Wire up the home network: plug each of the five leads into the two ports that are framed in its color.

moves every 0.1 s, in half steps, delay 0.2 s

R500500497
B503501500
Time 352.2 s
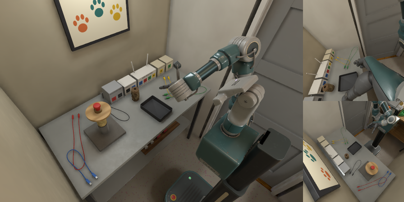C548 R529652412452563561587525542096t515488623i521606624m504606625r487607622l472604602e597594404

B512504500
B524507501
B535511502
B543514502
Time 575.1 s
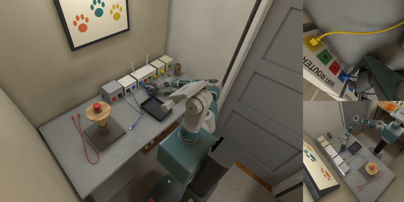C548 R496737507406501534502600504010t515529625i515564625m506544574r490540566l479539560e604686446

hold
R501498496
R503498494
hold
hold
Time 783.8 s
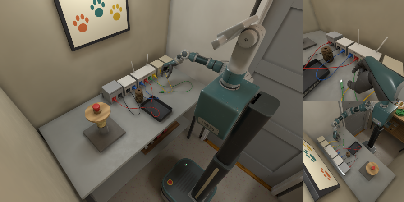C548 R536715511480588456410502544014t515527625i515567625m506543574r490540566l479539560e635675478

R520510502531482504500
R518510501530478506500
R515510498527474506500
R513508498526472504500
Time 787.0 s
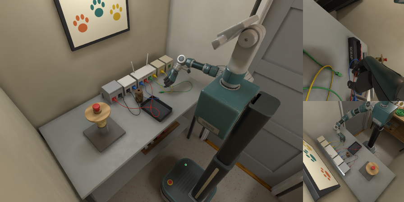C548 R536727500441581509488502401014t515527625i515567625m506543574r490540566l479539560e629682475

R492540490499474513500
R494544492499482510500
R498530493499490504500
R501510496
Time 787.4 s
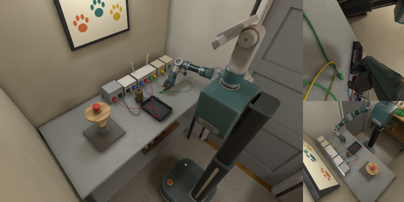C548 R534734498432573494510501400014t515527625i515567625m506543574r490540566l479539560e622686474

hold
hold
hold
R497504500
R499508501
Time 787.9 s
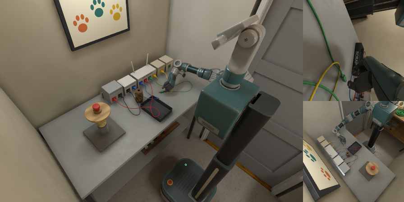C548 R534738497430571490514500401014t515527625i515567625m506543574r490540566l479539560e619687473

R499510501
R499508501
R496508502
R497510500
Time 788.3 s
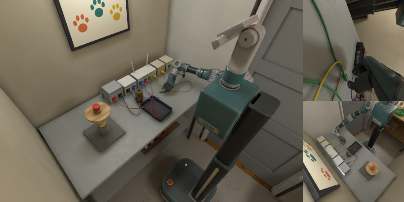C548 R534739498430571490514500401014t515527625i515567625m506543574r490540566l479539560e618687473

R497510500
R500510500
R501510499
R500510497
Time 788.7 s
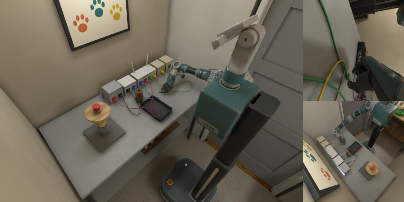C548 R533742499430571490514500401014t515527625i515567625m506543574r490540566l479539560e616688473

R500510497
R500508497
R500506497
R500504497
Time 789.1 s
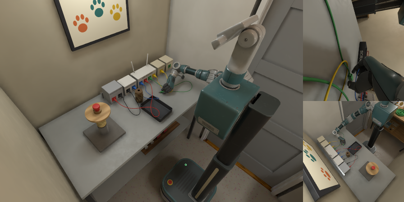C548 R533744499430571490514500401014t515527625i515567625m506543574r490540566l479539560e615688473

R500504497
R500504497
R500506497
R500498497t502500499
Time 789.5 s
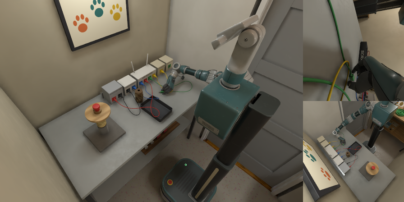C548 R533745499430571490514500401013t514527625i515567625m506543574r490540566l479539560e614689473

Ri500499500
hold
hold
hold
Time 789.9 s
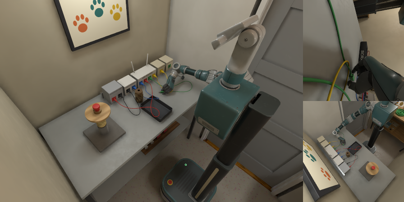C548 R533745499430571490514500401013t515527624i515567625m506543574r490540566l479539560e614689473

Rt501500501
Rt500503501i500496500
hold
Rt500505500i500495500
Rt501506500i501495500
Rt501506500i501495500
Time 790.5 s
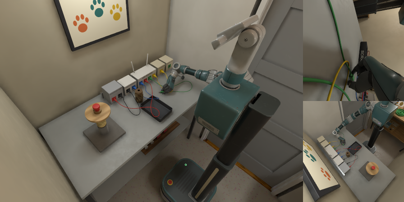C548 R533745499430571490514500401010t514529625i515564625m506543574r490540566l479539560e614689473

Rt501505500i501495500
Rt500505500i500494500
R500500497t500501500i500497500
Rt501509497i502491497m500500499l500500499
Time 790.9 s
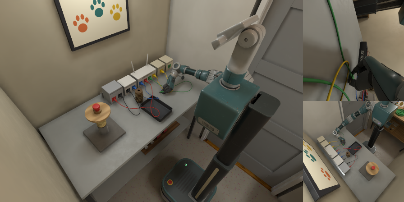C548 R533745499430571490514500401002t515534625i516560626m506543574r490540566l479539560e614689473

Rt502517493i503484493m500500497r500500497l500500497
Rt503522491i504478490l501500497
Rm500500497r500500497
Rt502520492m500500497r500500497l501501497
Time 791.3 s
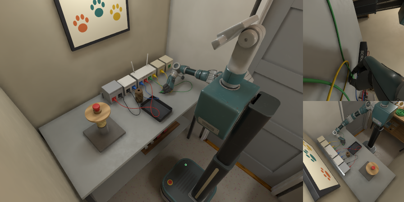C548 R533745499430571490514500401000t515537624i516559626m506543572r490540564l478539558e614689473

Rm500500497
Rm500500497r500500497
Rm500500497r500501497l500500498
hold
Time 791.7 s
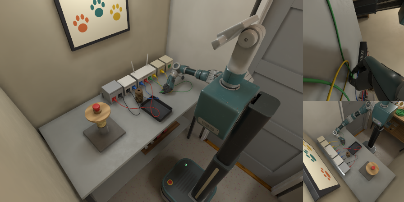C548 R533745499430571490514500401000t515537624i517559626m506544569r490540561l479540555e614689473

R501488499503500500500m500500497r500501497l500500498
R504464501
R507442507508502497500t502517494i502481492m500500497r500501498l500501498
R513434515519506491500t502510497i501487496m500501498
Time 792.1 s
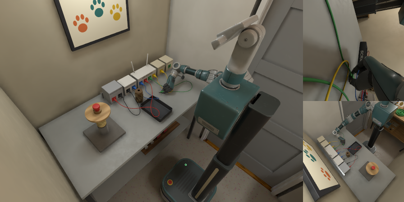C548 R533743499430571491514501401000t515537624i517558626m506544566r490541557l479540553e615689473

R517444523528510487500t502508498i501489497r499501499
R518464527531512487500m500501499r499501499l500501499
R520484529531512487500t502511497i502488496
R518494530530512484500t502511497i502490497
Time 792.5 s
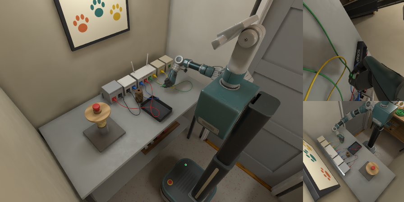C548 R536732504435576505509515402001t515536624i516558626m506545563r490542556l478541551e623684475

R519498533530512484500i502490496
R517500535530514484500
R519500536531516487500
R517498540531516487500
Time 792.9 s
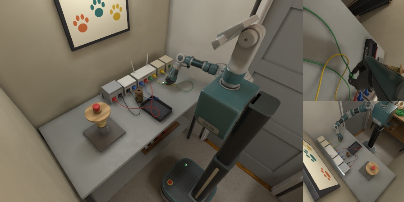C548 R541731513446579528504536407001t516536625i516558626m506545563r490543555l478542550e628680477

R516498545529518489500
R515498546529518489500t500510497
R513496548531520490500
R511496550529520492500
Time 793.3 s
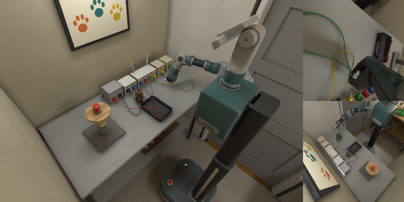C548 R545731523458575552497556417001t516536625i516559626m506545563r490543555l478542550e631677477

R512496552529520492500
R511496553529522492500
R511496553528522490500t501511496i501488496
R511496550529520492500t501513495i502486495
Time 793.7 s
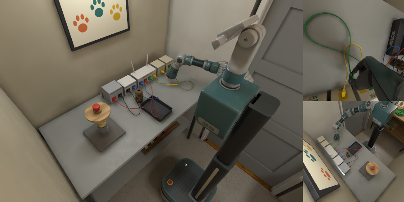C548 R548730535471563572490573432001t515536625i516559626m506545563r490543555l478542550e631676478

R511498548531518490500t502515494i503484494
R513500545531518490500t502517494i503482493
R513496542531516490500t502519493i503480492
R514498538534514490500t502520492i503478491
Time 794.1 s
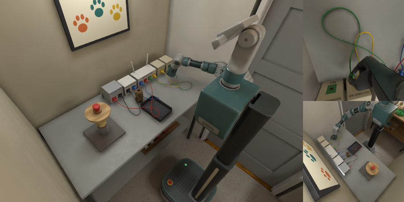C548 R551729548487547587488586451000t515537624i516559626m506545563r490543555l478542550e627677479

R516500533535510491500
R518502527534508490500
R517510526534506490500t506520493i494481491
R510526528534506490500t507514495i491488494
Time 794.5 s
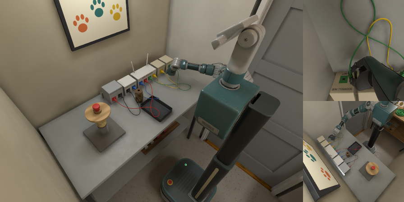C548 R555728557498525597490596475000t511539623i528554625m506545563r490543555l478542550e624679478

R504540525528504490500t509516494i494483492
R498546517517502494500i503479491
R498538509t510520493
R499518501501500499500t510517495i503482493
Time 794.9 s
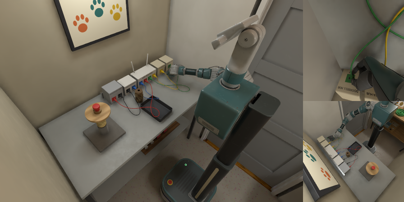C548 R557733563502504600497600496000t507538623i516557625m506545563r490543555l478542550e620683476

Rt510515496i503484494
Rt510518494i504482493
Rt509521492i504480491
Rt508522492i503478491
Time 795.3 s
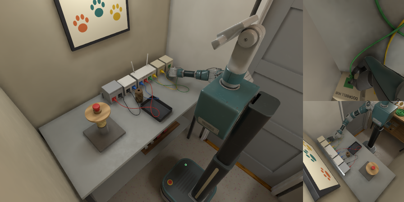C548 R556737564502503600498600497000t509537624i516557625m506545563r490543555l478542550e617685475

hold
R500496500
hold
R500498497503502500500t508519493i503481492
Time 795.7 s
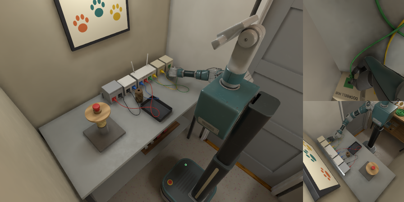C548 R556737564502503600498600497000t508537624i516557626m506545563r490543555l478542550e617685475

R500498497t508513496i503487495
Rt507511497i502489496
R501498499499500501500
R504496504495496509500t506512497
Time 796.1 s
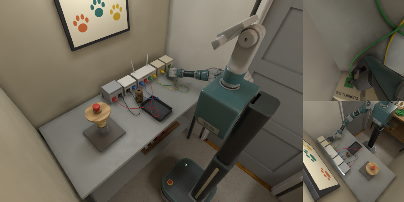C548 R556737564503502600498600498000t509536624i516557626m506545563r490543555l478542550e616686475

R509494508491494516500
R510494509488492522500t505513497i502487496
R509494511487492523500t505512496i502488496
R509494511488492522500
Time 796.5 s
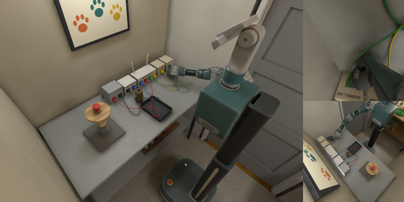C548 R557737565499507600490599493001t512536625i516558626m506545563r490543555l478542550e619684475

R508494510490492520500
R503496506494494513500
R499496504
hold
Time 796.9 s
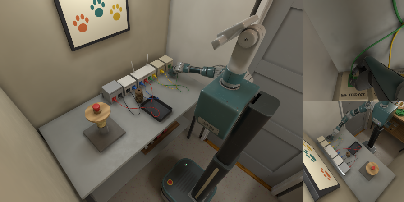C548 R559737568493514599477596484001t512536624i516558626m506545563r490543555l478542550e625681476

hold
hold
hold
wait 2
R501498496
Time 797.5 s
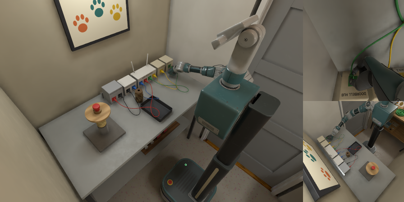C548 R559736569491515598475595483001t513536624i516558626m506545563r490543555l478542550e626681477

Rt503512497
hold
R500498497
hold
R498498496501500499500
R498498496505498494500
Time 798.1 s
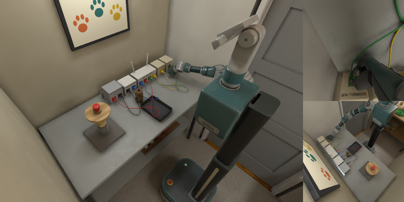C548 R559736569491515598475595483001t512535625i516558626m506545563r490543555l478542550e626681477

R498500496509496490500
R497502494509496487500
R496502496509496487500
R497500497511496488500
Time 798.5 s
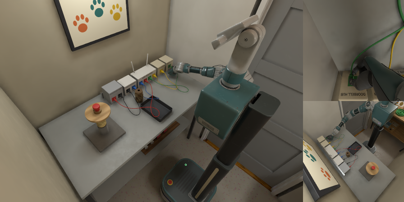C548 R558736569491512599479597486001t512535625i516558626m506545563r490543555l478542550e625681476

R500498497508498491500
R501498496504500496500
hold
hold
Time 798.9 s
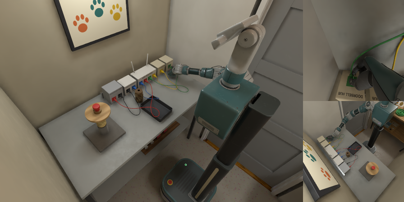C548 R558737568489507599487599491001t512535625i516558626m506545563r490543555l478542550e624683476

hold
R500498497501498499500
R500498497504496496500
R499498499507496495500
R496498502
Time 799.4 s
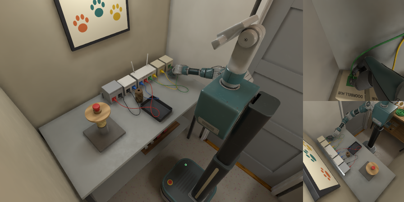C548 R558737568489506599488599493001t512535625i516558626m506545563r490543555l478542550e624683476

R494498503
R494496503
R493498502
R494498503
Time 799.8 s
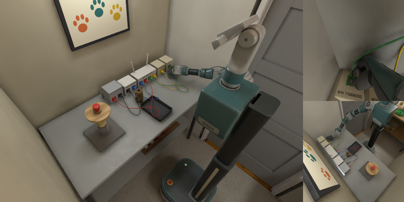C548 R557737569487503599490599495001t512535625i516558626m506545563r490543555l478542550e623683476

R500498497t503516495i502486495
Rt503517494i502484494
hold
hold
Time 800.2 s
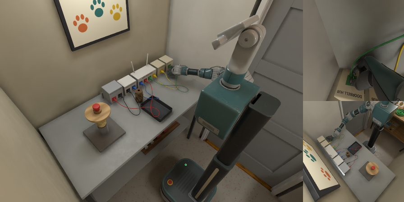C548 R556737569487503599490599495001t512536625i517557626m506545563r490543555l478542550e622683476

hold
hold
R500496500t503513496i502487495
R497496503t503512497i502488496
R496496504
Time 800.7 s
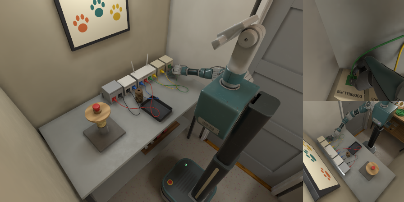C548 R557737569487503599490599495000t512536624i516557626m506545563r490543555l478542550e622683476

R493496505500500500500t503514496i502486495
R493496505t504517495i503484494
Rt504519494i503482493
Rt504521493i504480492
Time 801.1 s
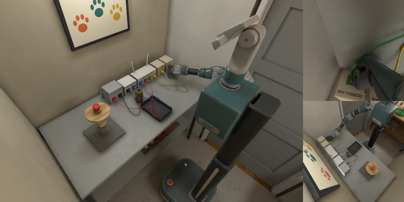C548 R556737570487504599491599495000t512536625i516558626m506545563r490543555l478542550e621683476

Rt503522491i503478490
Rt504523491i502477490
Rt502523491
hold
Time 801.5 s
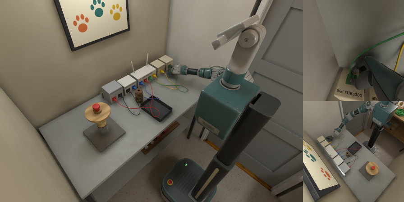C548 R555736570487504599490599495000t514537625i523557626m506545563r490543555l478542550e620683476

hold
hold
R497496497t503513496i502487496
R500496494t500501500i500499500
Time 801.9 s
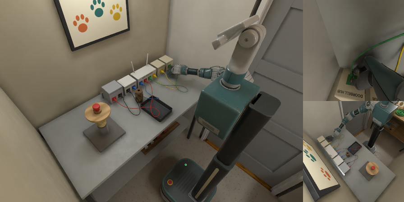C548 R556737570487504599491599495000t511537624i516557626m506545563r490543555l478542550e621683476

Rt500499500i500501500
R501498496t500498500
Rt501498499i500501499
R501498496t501498500i500502500
